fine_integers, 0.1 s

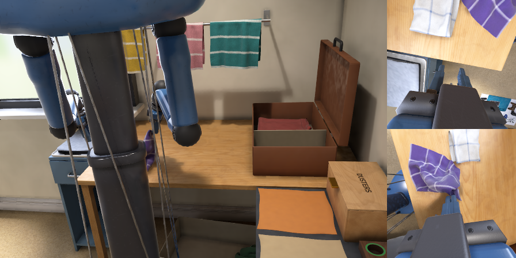R 353 -129 938, 29 22 -93, 92 -33 21, 1. L 510 194 881, -1 -22 -98, -94 33 -6, 35. Base. Camera -1080 -116 1516, 92 -12 -38, -16 -98 -8
35254,-12910,93816,-24899,-18150,-5858,137,50959,19369,88128,17265,-24462,2648,3474,0,0,0

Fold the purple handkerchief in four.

35239,-12977,93858,-24903,-18156,-5867,198,50958,19371,88127,17293,-24458,2647,3474,-2,5,1
